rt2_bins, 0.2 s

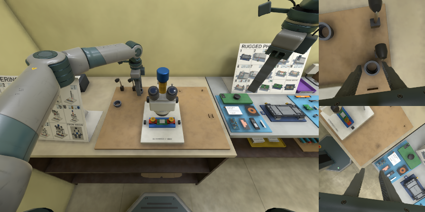R 467 -324 300, 0 0 -100, 70 -72 0, 43. L 746 126 33, 0 0 -100, 100 0 0, 61. Base. Head 0 48. Camera 135 -1 562, 67 0 -74, 0 -100 0

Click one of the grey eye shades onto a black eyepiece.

0 128 128 128 128 128 128 170 128 128 128 128 128 128 190 128 128 128 128 128
